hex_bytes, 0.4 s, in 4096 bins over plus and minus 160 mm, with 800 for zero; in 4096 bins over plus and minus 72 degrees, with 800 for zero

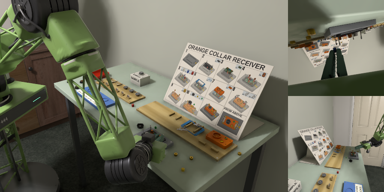R 52 531 717, 44 24 87, -89 0 45, 6. Camera 1410, -1 46 89, 100 1 0

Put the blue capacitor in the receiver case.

939803850800800800FF5
